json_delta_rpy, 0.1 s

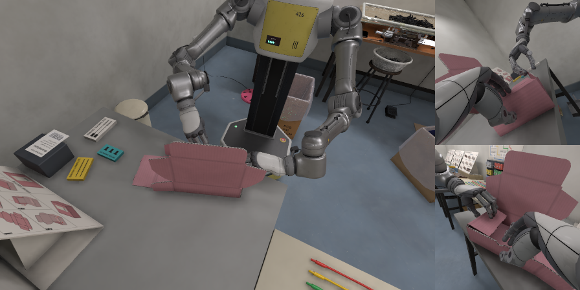R 735 -143 881, -8 41 -91, 92 38 9, 21, tips 15 32 134, 25 69 135, 6 69 135, -11 70 131. L 791 6 862, 18 -60 -78, -22 75 -63, 45, tips 14 -20 134, 24 -82 136, 7 -81 136, -11 -82 131. Base. Camera 1254 47 1484, -65 -19 -74, -34 94 6

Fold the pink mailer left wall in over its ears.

{"right": {"position": {"x": 1.0, "y": -0.2, "z": -10.6}, "grip": 0.12, "thumb": {"thumb_x": 1.1, "thumb_y": 7.8, "thumb_z": -2.0}, "index": {"index_x": 0.0, "index_y": -5.0, "index_z": -1.0}, "middle": {"middle_x": -1.0, "middle_y": -2.8, "middle_z": -1.0}, "ring": {"ring_x": 0.3, "ring_y": -4.0, "ring_z": 0.0}}}
